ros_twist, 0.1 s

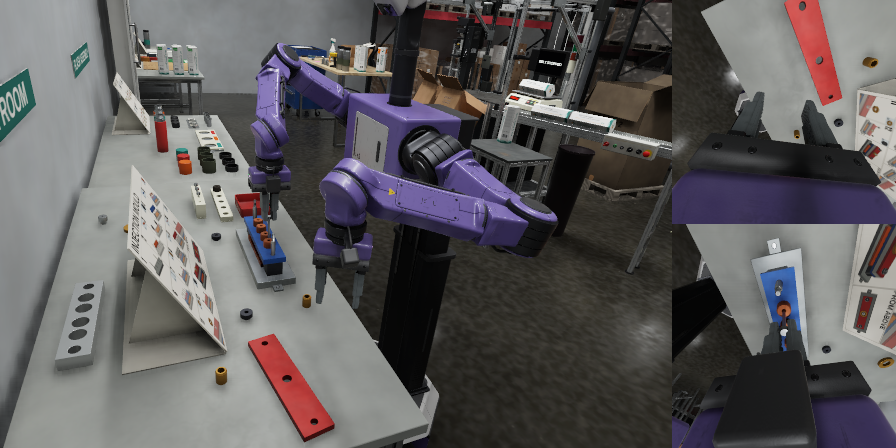R 428 74 162, 0 0 -100, 100 0 0, 12. L 401 470 179, 0 0 -100, 88 -48 0, 54. Base. Camera 677 1049 635, -37 -82 -44, -93 37 8

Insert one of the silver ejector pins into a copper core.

right_twist: {linear: {x: -0.004, y: -0.002, z: -0.037}, angular: {x: 0.01, y: -0.03, z: 0.00}}
right_gripper: {position: 0.000}
left_twist: {linear: {x: 0.000, y: 0.000, z: 0.000}, angular: {x: 0.00, y: 0.00, z: 0.00}}
left_gripper: {position: 0.054}
cmd_vel: {linear: {x: 0.000, y: 0.000}, angular: {z: 0.00}}
